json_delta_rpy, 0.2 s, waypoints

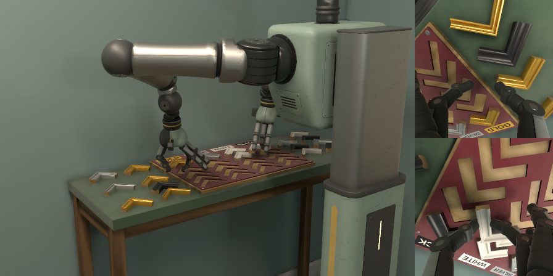R 496 -152 60, 4 9 -100, -66 75 4, 16, tips 0 -16 144, 23 77 145, 0 17 146, -23 80 144. L 451 262 59, 8 -11 -99, 65 76 -3, 34, tips 0 27 145, 23 -103 129, 0 -25 146, -23 -102 129. Base. Camera -981 1088 636, 80 -53 -28, -56 -83 -1

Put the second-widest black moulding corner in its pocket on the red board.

{"right": {"position": {"x": -39.1, "y": 57.6, "z": -7.5}, "rotation": {"roll": -0.5, "pitch": -0.9, "yaw": 0.5}, "grip": 0.01, "thumb": {"thumb_x": 0.0, "thumb_y": 19.2, "thumb_z": -8.2}, "index": {"index_x": 0.0, "index_y": 0.1, "index_z": -0.1}, "middle": {"middle_x": 0.0, "middle_y": -30.9, "middle_z": -15.9}, "ring": {"ring_x": 0.0, "ring_y": -0.4, "ring_z": 0.2}}, "left": {"position": {"x": -14.7, "y": 73.1, "z": -9.4}, "rotation": {"roll": -0.8, "pitch": -0.2, "yaw": -1.5}, "thumb": {"thumb_x": 0.0, "thumb_y": 0.5, "thumb_z": -0.8}, "index": {"index_x": 0.0, "index_y": 0.1, "index_z": 0.1}, "middle": {"middle_x": 0.0, "middle_y": 0.1, "middle_z": -0.1}, "ring": {"ring_x": 0.0, "ring_y": 0.7, "ring_z": 0.6}}, "base": {"forward": 0.1, "left": 0.0, "turn_left": 0.0}}
